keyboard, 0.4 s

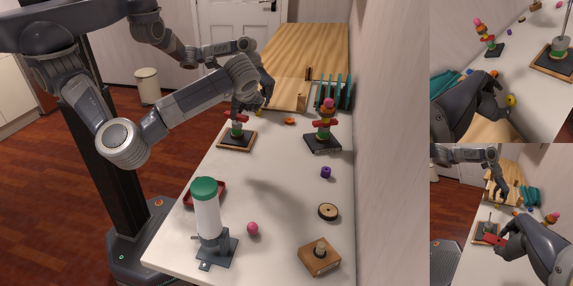R 33 431 740, -30 93 22, 59 0 81, 9, tips 15 29 124, 15 60 126, 7 45 63, -10 42 56, -22 42 51. L 142 548 1028, -14 98 -13, -69 0 72, 29, tips 15 -16 124, 15 -77 125, 6 -44 74, -10 -41 66, -22 -39 59. Base. Camera 609, -5 59 81, 100 8 0

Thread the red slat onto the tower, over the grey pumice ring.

R> d2 r28 w19 e16 x9
